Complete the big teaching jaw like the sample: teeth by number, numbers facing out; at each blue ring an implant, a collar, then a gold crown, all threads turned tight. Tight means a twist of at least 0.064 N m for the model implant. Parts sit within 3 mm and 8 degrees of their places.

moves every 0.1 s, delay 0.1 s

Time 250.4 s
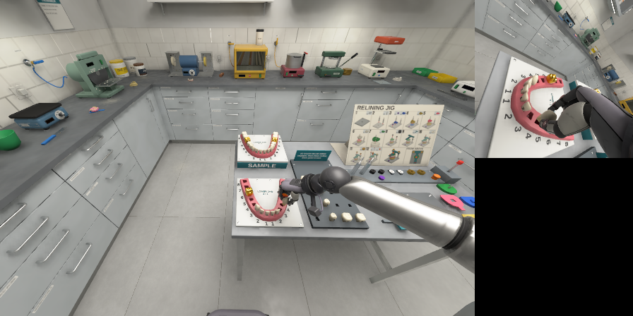C542 R541622329500600500424500565009t513524605i513552606m506538553r491536547e604566257

hold
hold
hold
hold
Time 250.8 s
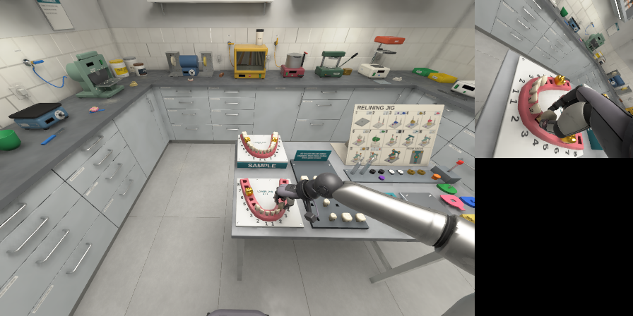C542 R540627329500600500421500561009t513524605i513552606m506538553r491536547e603567259

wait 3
R500500501
R500503501
R499507500
R499512500
R499515500
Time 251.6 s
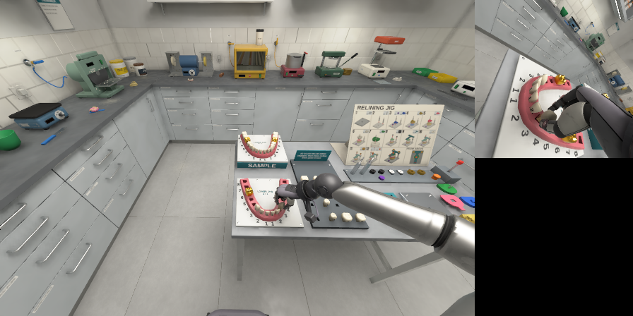C542 R540628329500600500421500562009t513524605i513552606m506538553r491536547e603567259

R499512500
hold
hold
hold
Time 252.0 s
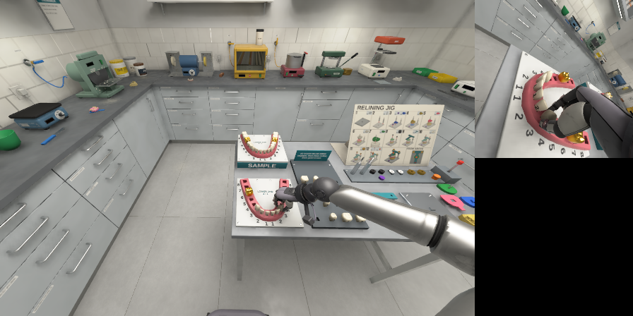C542 R540632329500600500421500561009t513524605i513553606m506538553r491536547e603567260

hold
Rt500507498i501492498
R499498499t500501500i500499500
Rt500498500i500501500
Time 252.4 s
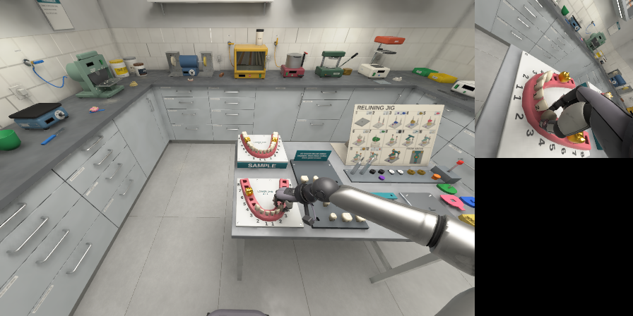C542 R540632329500600500421500562009t513524605i513553606m506538553r491536547e603567260

Rt500497500i500502500
Rt500496500i500503500
R499498500t500493500i500509500m500500502r500499502
R499490500t500490500i500512500m500500503r500499504
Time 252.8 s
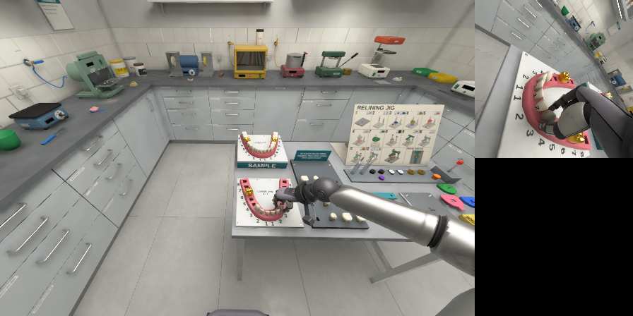C542 R540632329500600500421500562014t513520605i513556606m506538553r491536547e603567260

R500481500500501500500i500510499m500500505r501499504
R506475501500506500500m500500505r501499505
R515475502500513500500t500498500m500500505r500499504
R531482504500520500500m500499504r500499504
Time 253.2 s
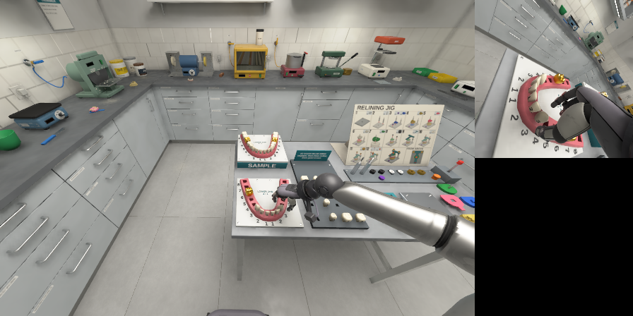C542 R541626329500600500423500564028t513511605i513567605m506537558r492534552e604566259

R546490506500526500500m500499503
R557496507500530500500
R562498508500531500500
R563499508500532500500t500501500
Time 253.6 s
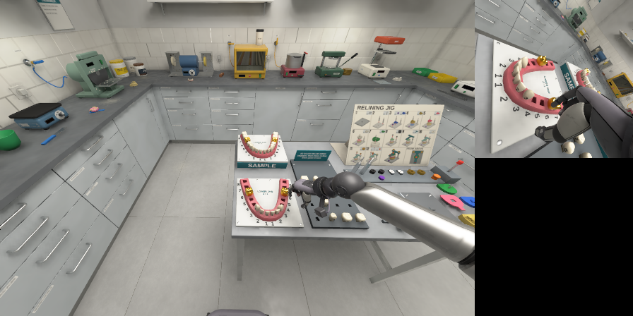C541 R556623331500600500445500584029t513511605i513567605m506536562r492534555e606568250

R562500508500532500500
R561501508500531499500
R556503508500530499500
R543507506500526499500
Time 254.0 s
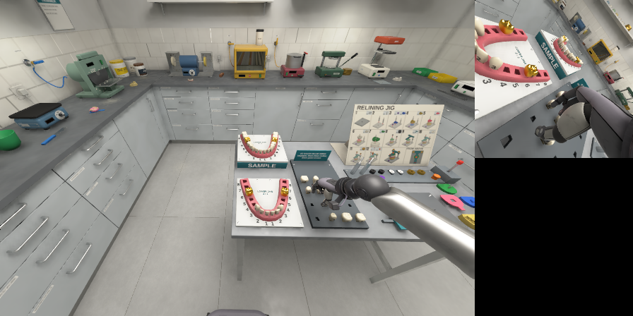C541 R577623334499600500478500598028t513511605i513567605m506536562r492534555e608573242

R529511504500521499500
R515510502500513499500
R506506501
hold
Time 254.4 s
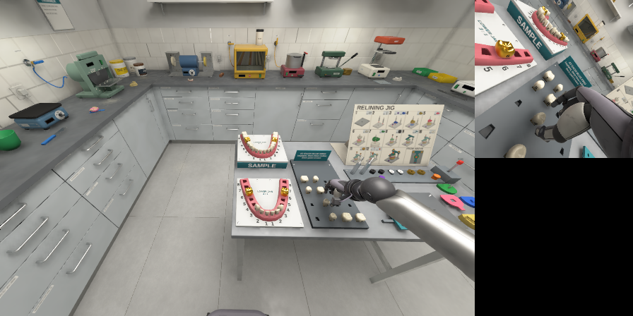C541 R587626335500600500501500600028t513512605i513567605m506536562r492534555e608574241

R499500500500501500500
hold
hold
hold
R499506500t500505499i500495500
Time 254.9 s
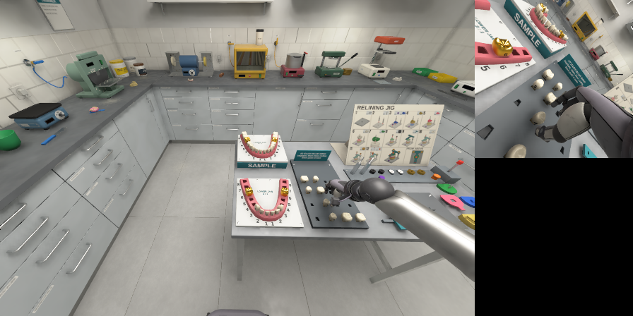C541 R587627336500600500502500600028t513512605i513567605m506536562r492534555e608574241

R499512500
R499516499t500505500i500495500
R499515499t500504500i500495500
R499512500i500496500
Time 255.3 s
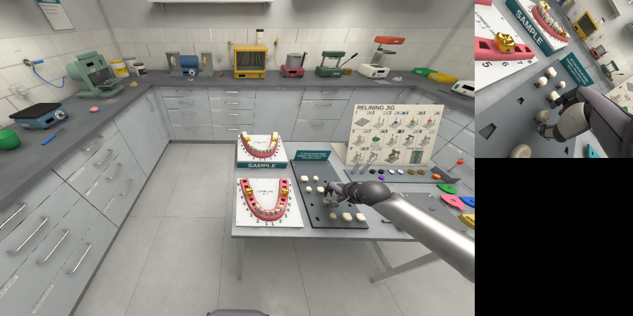C542 R587631335500600500502500600021t513516604i513562605m506536562r492534555e608574241

R499509500t500504500i500496500
Ri500496500
Rt500504500i500496500
Rt499504500i500496500
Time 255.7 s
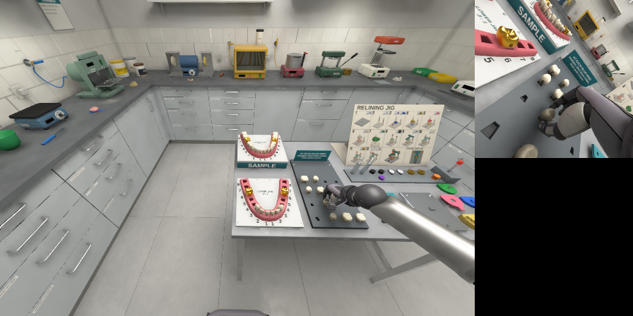C542 R587634335500600500502500600014t513520604i513558605m506536562r492534555e608574242

Rt499504500i500496500
Rt499504500i500495500
Rt500502499i500497499
R499497500t501508498i501492498m500500498r500500499
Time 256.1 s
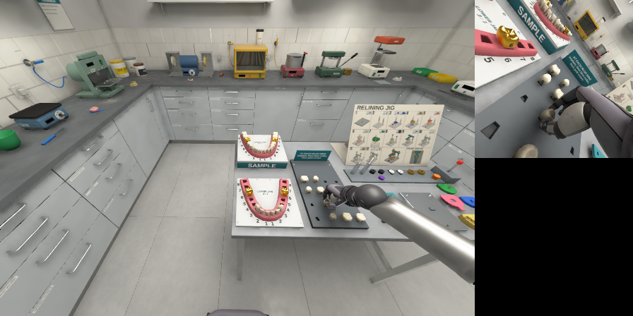C541 R587634335500600500502500600010t512523605i512555606m506536562r492534555e608574242

R499494500t502513496i502487496m500500497r500500497
R499485500t502514496i502487496
R498475499500501500500t502515496i502486496m500500497
R496464499500507500500m500500497r500500498
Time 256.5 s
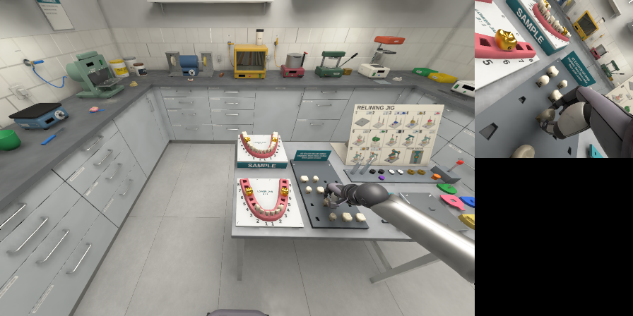C542 R587631336500600500502500600009t513524604i513554605m506536559r492534553e608574242

R490458499500514500500r500500498
R471465499500521500500t501514496m500500497r500500498
R451475500500526500500e494482530
R435487499500528499500m500500497r500500498
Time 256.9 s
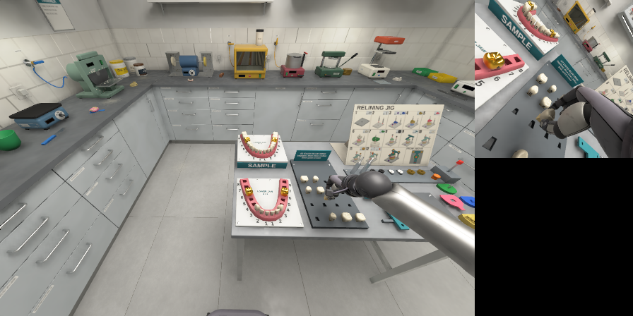C541 R582619335500600500518500598009t513524604i513554605m506537556r492534550e608572242

R428494499500528500500
R426498499501528500500
R426499499501528500500m500501499r500501499
R426500498501528500500
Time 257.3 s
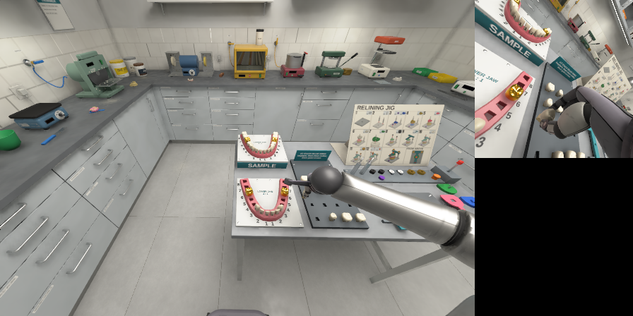C542 R559617335500600499548500588009t513524604i513554605m506537554r492534549e603563259

R425499498500527500500e442478568
R425500498500527500500e435485563
R426501498500527500500t502514496r500501499e430493557
R430507497500528500500e427498549
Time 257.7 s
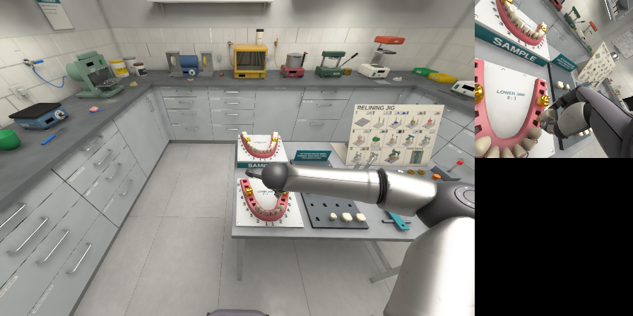C542 R535617335500600500573500568009t513524604i513554605m506538553r492535548e585555281

R438513497500527500500e429498538
R457521497501521500500e446501525
R477526498501514500500e467507515
R492520499
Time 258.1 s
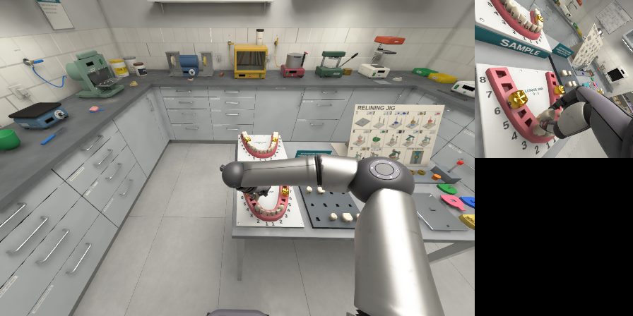C542 R517622334500600500589500545009t513524604i513554605m506538553r492536547e563554295

hold
hold
hold
R499500499
hold
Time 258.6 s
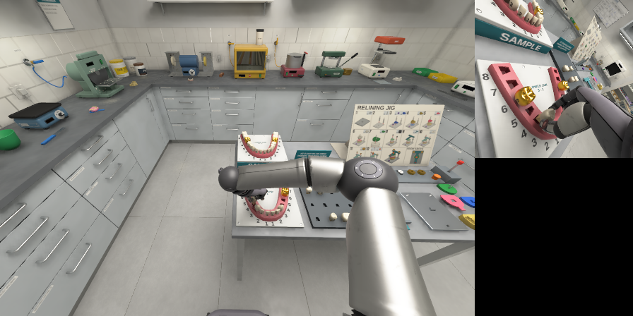C542 R516626334500600500591500542009t513524604i513554605m506538553r492536547e559556297

hold
R500500498
R500501498
R500504498
R500508499
R500512499
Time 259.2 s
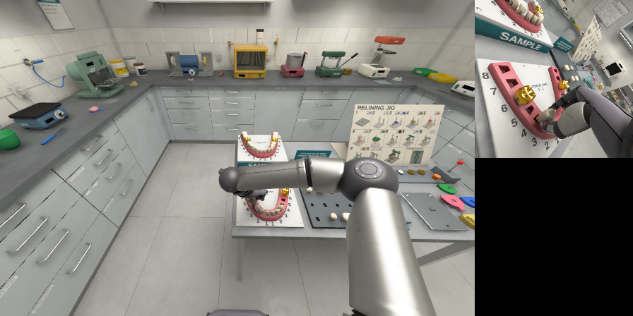C542 R516627334500600500591500542009t513524604i513554605m506538553r492536547e559556297

R500515500
R500512499
hold
hold
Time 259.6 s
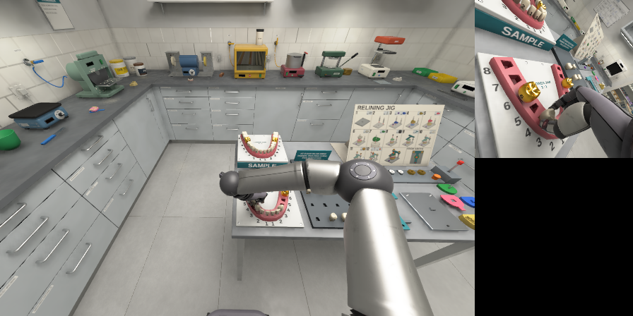C542 R516631334500600500591500542009t513524604i513554605m506538553r492536547e559558298

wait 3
Rt500507498i501493498
R499499500t499500500i500499500
Rt500498500i500502500
Rt500497500i500503500
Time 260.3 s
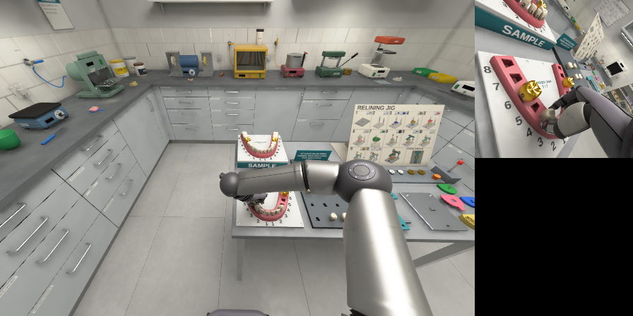C542 R516632334500600500591500542010t513523604i513554605m506538553r492536547e559558298

Rt500497500i500504500
R500497499t500493500i500508500m500499502r500499502
R500487499t500491500i500510500m500500505r500499504
R502478499500499500500r500498505e508491495
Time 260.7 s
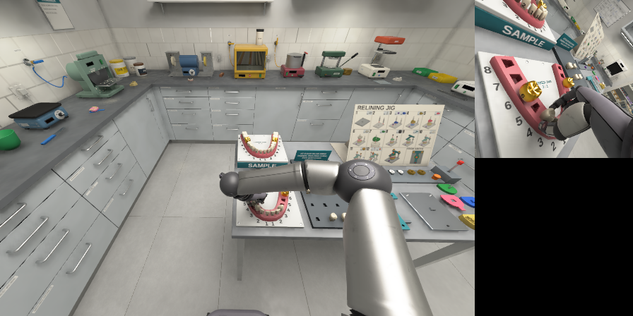C542 R516631334500600500591500542016t513519604i512559606m506537553r492535548e559558298

R513475497500493500500m499500505r500499505e522488489
R528479494500485500500m499500505r500500504e538487481
R547486491500478500500m500499504r500500503e557490469
R561493487500473500500e571495455
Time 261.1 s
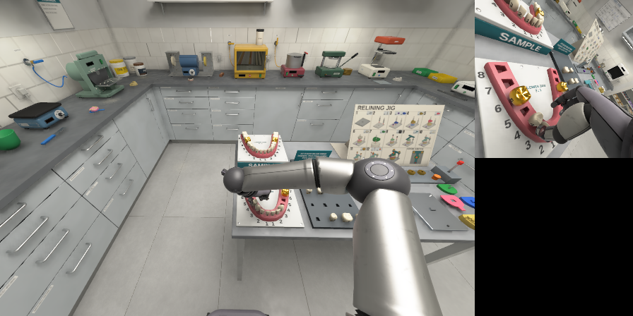C542 R520625333500600500588500548027t513512604i512567606m505537560r492534554e565554295

R569497485500470500500m500500501e577503442
R571498484500469500500e576511430
R571499484500469500500e573525418
R571499484500469500500
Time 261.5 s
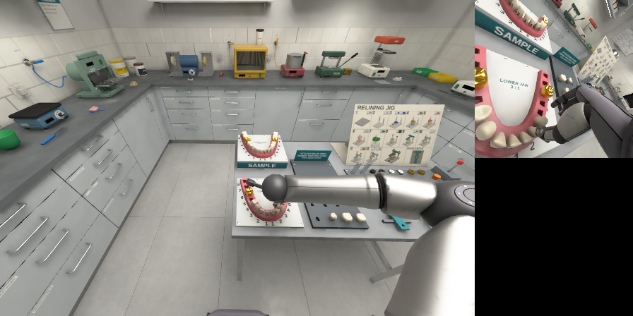C542 R542623330500600500568500573027t513512604i512567606m505537562r492534555e589554278

R571500484500469500500
R570500484500469499500
R569501485501470499500
R566503486501470499500
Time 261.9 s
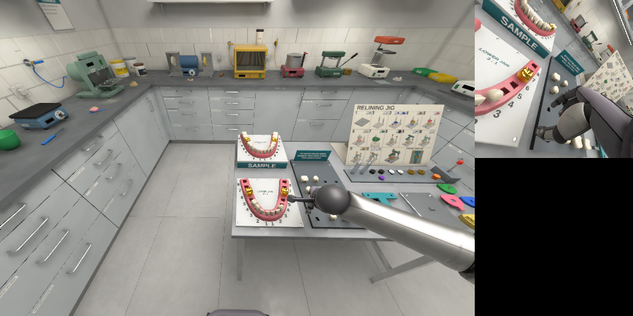C541 R565623325499600499538501592028t513512604i512567606m505537562r492534555e607568247

R554509489501474499500
R539514492501478499500
R522512496500486499500
hold
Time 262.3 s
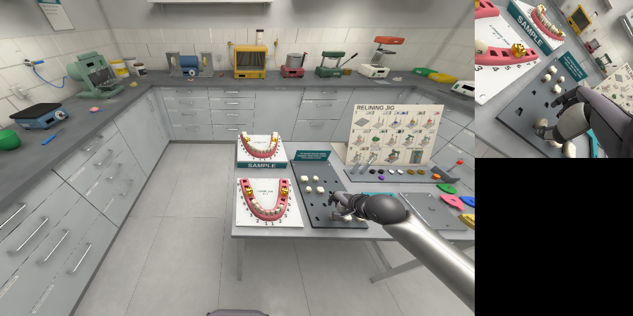C541 R584625321499600500509500600028t513512604i512567606m505537562r492534555e608585227

hold
hold
hold
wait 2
R499506500t500505500i500495500
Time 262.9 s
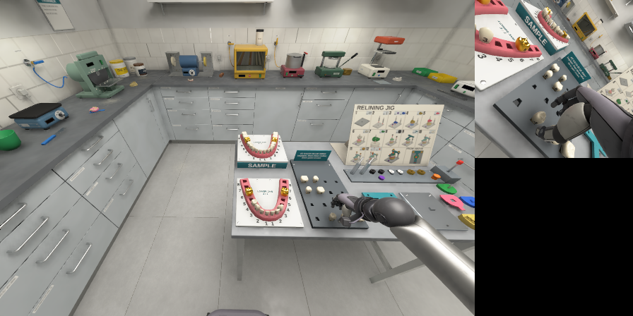C541 R587627320500600500502500600028t513512604i512567606m505537562r492534555e607586225

R498511500
R498515500t500505500i500495500
R499514500t500504500i500494500
R499512500t500504500i500494500
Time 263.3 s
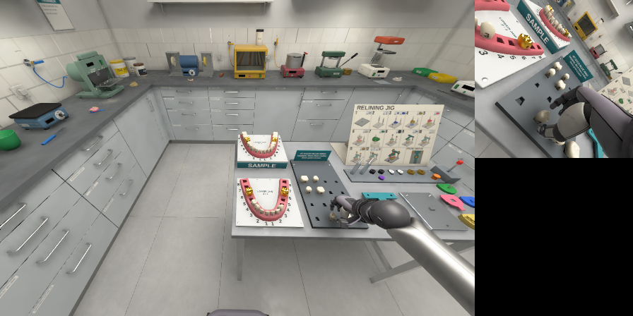C541 R587630321500600500502500600021t513516604i513562606m505537562r492534555e607586225

R499509500t500504500i500494500
R499505500t500504500i500494500
Rt500504500i500494500
Rt500504500i501493500
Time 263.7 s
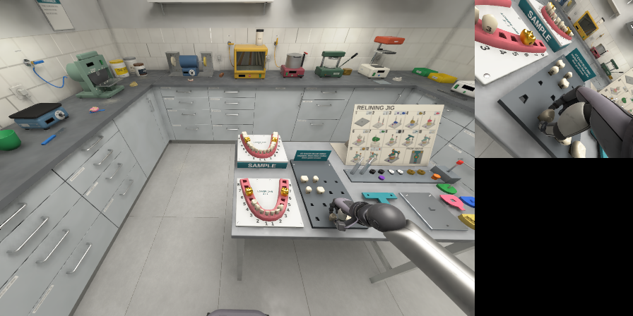C541 R587633320500600500502500600013t513521604i513555606m505537562r492534555e607586225

Rt499500500i500497499
Rt500505499i501493498
Rt501511497i502488496m500500497r500500498
R499498500t501516496i502486495
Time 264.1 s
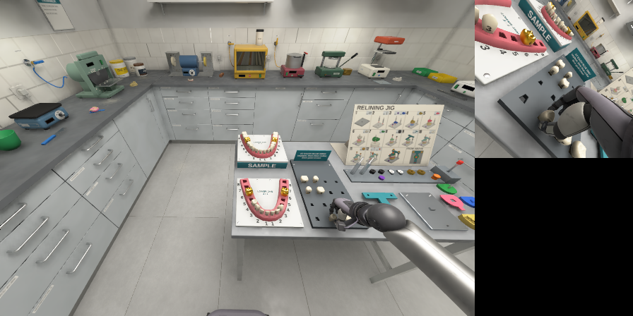C541 R587633320500600500502500600011t513521605i513553606m505537562r492534555e607586225

R499495500t501515496r500500497
R499485500t501515496i502485495m500500497
R499475500500498500500r500500498
R496464501500491500500t501513496i502488496m500500497r500500498
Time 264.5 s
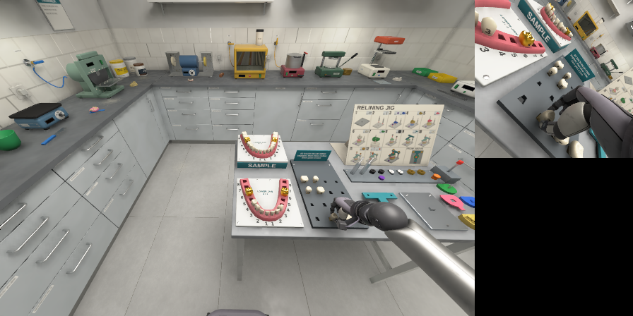C541 R587631320500600500502500600010t513522604i513552605m505537558r492534552e607586225

R491459502500481500500t501509498i501492498m500500497r500500498
R474465507500471500500t501507498i501493498r500500498
R455475513500464500500m500500498r500501498
R440486518500461500500
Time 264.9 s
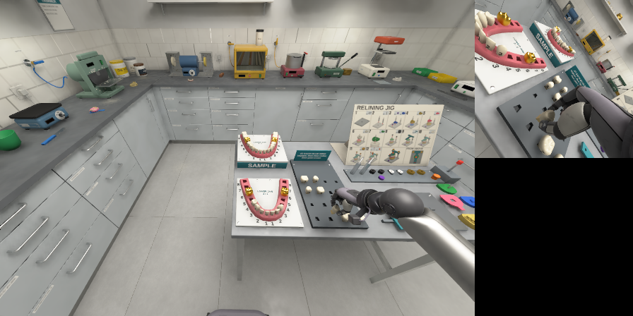C541 R582619322500600500480500598011t513522604i513552606m505537555r492534550e608585227

R433494520500461500500r500501499
R431498520500461500500t500509498i501492497r500501499
R431501520500461500500t501511498i502490497m500501499
R435507519500461501500t501512497i502489496r500501499
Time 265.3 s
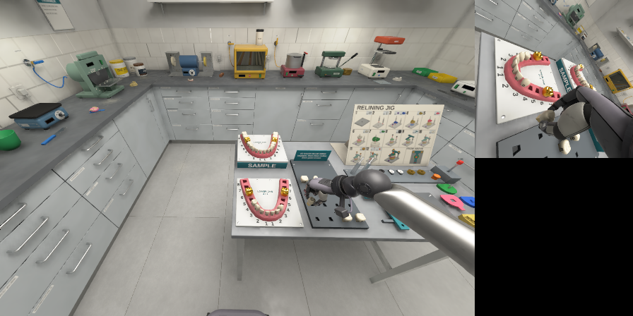C541 R561617328501600500439501579011t513521604i513552605m505537554r492535548e608572242

R442515517500462501500t501514497i502488496
R460523511501471501500t501515496i502486495m500500499r500501499
R478527505501482501500
R492520501501491501500
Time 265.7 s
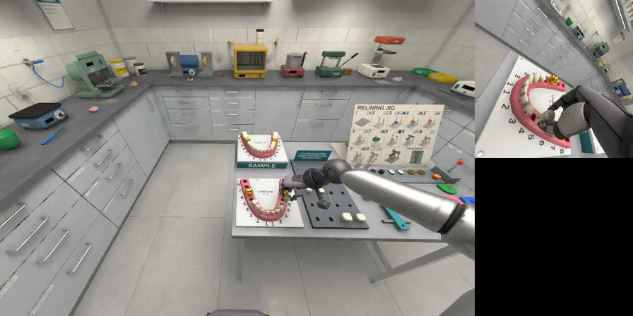C542 R544622333500600500413501550010t513522604i513552605m505538553r492536547e602561260

Rt501511497i502490497
Rt501507499i501493499
Rm500500501r500499501
R499500500
